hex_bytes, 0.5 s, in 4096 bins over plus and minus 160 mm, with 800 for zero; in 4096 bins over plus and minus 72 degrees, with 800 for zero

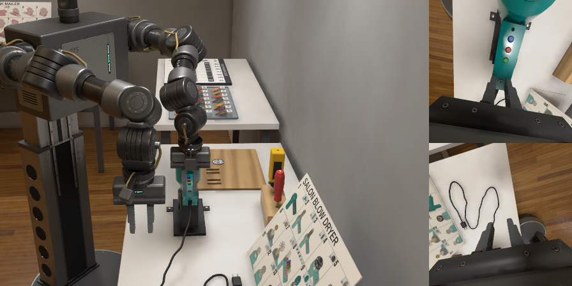R -150 649 922, 0 100 0, -100 0 -7, 29. L -54 724 1232, -1 100 0, 100 1 7, 18. Base. Camera 900, 1 43 90, 100 -2 0

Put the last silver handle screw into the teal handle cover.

800800800800800800BD3B2781A5387FF7FF7F0CC0800800800
